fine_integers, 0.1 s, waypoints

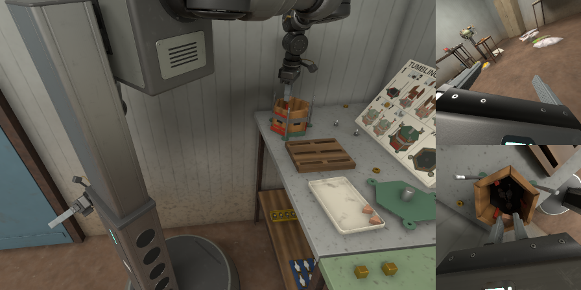R 599 -116 995, 0 0 -100, -97 -23 0, 21. L -285 219 747, -99 -1 -14, 8 77 -63, 110. Base. Camera -263 -580 1422, 57 59 -57, 70 -72 -5
59873,-11561,99534,-24634,19447,23,2089,-28477,21939,74708,-5850,-16391,5206,11000,0,0,0

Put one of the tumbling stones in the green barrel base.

59884,-11555,99021,-24677,19445,42,0,-28425,22027,74704,-5762,-16406,5055,11000,-39,-2,11
